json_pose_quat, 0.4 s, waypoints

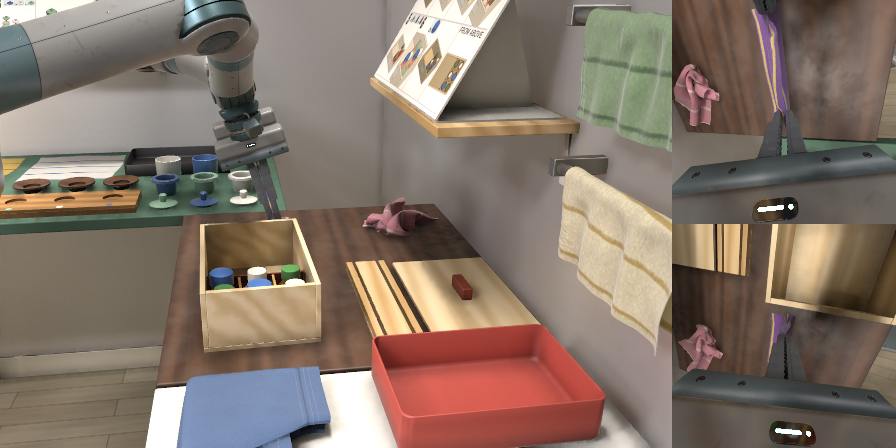R 594 118 85, 26 0 -97, -97 0 -26, 2. L 594 287 85, 26 0 -97, -97 0 -26, 8. Base. Camera 476 -1122 532, 18 92 -35, 98 -19 0
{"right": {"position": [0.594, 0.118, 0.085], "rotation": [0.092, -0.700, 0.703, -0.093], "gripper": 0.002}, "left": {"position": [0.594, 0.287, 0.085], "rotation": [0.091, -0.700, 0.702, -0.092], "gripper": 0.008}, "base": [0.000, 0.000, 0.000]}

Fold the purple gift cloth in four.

{"right": {"position": [0.569, 0.119, 0.067], "rotation": [0.125, -0.694, 0.698, -0.123]}, "left": {"position": [0.569, 0.287, 0.067], "rotation": [0.123, -0.696, 0.697, -0.124], "gripper": 0.007}}
